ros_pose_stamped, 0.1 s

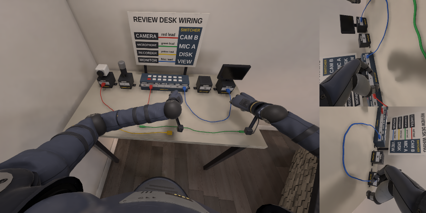R 575 -380 928, 56 -44 -70, 62 78 1, 14, tips 15 26 124, 15 67 126, 6 43 74, -10 40 66, -21 39 60. L 553 4 930, 53 50 -68, -66 75 4, 14, tips 15 -27 125, 15 -67 126, 7 -43 74, -10 -40 67, -21 -39 60. Camera 125 8 1427, 61 7 -79, 11 -99 0
right_pose: {position: {x: 0.5751, y: -0.3796, z: 0.9284}, orientation: {x: 0.305, y: 0.871, z: -0.122, w: 0.365}}
right_gripper: {position: 0.0144}
right_thumb: {thumb_x: 0.0149, thumb_y: 0.0259, thumb_z: 0.1243}
right_index: {index_x: 0.0155, index_y: 0.0675, index_z: 0.1256}
right_middle: {middle_x: 0.0061, middle_y: 0.0432, middle_z: 0.0740}
right_ring: {ring_x: -0.0099, ring_y: 0.0401, ring_z: 0.0657}
right_little: {little_x: -0.0212, little_y: 0.0393, little_z: 0.0595}
left_pose: {position: {x: 0.5530, y: 0.0044, z: 0.9298}, orientation: {x: -0.314, y: 0.861, z: 0.159, w: 0.367}}
left_gripper: {position: 0.0138}
left_thumb: {thumb_x: 0.0152, thumb_y: -0.0266, thumb_z: 0.1246}
left_index: {index_x: 0.0154, index_y: -0.0673, index_z: 0.1256}
left_middle: {middle_x: 0.0066, middle_y: -0.0434, middle_z: 0.0740}
left_ring: {ring_x: -0.0097, ring_y: -0.0403, ring_z: 0.0666}
left_little: {little_x: -0.0207, little_y: -0.0387, little_z: 0.0596}

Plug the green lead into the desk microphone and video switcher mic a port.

right_pose: {position: {x: 0.5545, y: -0.3800, z: 0.9262}, orientation: {x: 0.367, y: 0.846, z: -0.148, w: 0.357}}
right_gripper: {position: 0.0140}
right_thumb: {thumb_x: 0.0148, thumb_y: 0.0259, thumb_z: 0.1243}
right_index: {index_x: 0.0153, index_y: 0.0671, index_z: 0.1256}
right_middle: {middle_x: 0.0060, middle_y: 0.0433, middle_z: 0.0742}
right_ring: {ring_x: -0.0100, ring_y: 0.0406, ring_z: 0.0653}
right_little: {little_x: -0.0209, little_y: 0.0394, little_z: 0.0596}
left_pose: {position: {x: 0.5318, y: 0.0237, z: 0.9278}, orientation: {x: -0.383, y: 0.832, z: 0.183, w: 0.356}}
left_gripper: {position: 0.0139}
left_thumb: {thumb_x: 0.0153, thumb_y: -0.0265, thumb_z: 0.1246}
left_index: {index_x: 0.0150, index_y: -0.0668, index_z: 0.1257}
left_middle: {middle_x: 0.0062, middle_y: -0.0434, middle_z: 0.0735}
left_ring: {ring_x: -0.0098, ring_y: -0.0410, ring_z: 0.0661}
left_little: {little_x: -0.0213, little_y: -0.0387, little_z: 0.0597}
